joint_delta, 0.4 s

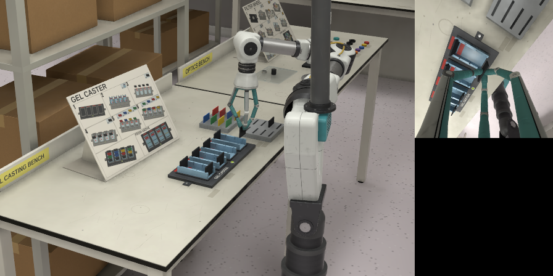R joints 84 102 -65 127 -77 99 39, 290 -389 999, 0 5 -100, -98 20 0, 0, tips 0 -8 198, 4 4 198, -3 4 199. Torso joints 311. Base. Camera -172 1802 1953, 24 -88 -41, -96 -27 1

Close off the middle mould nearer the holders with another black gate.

R477384515533492484644540t500525488i468481482m530481481 B500500500
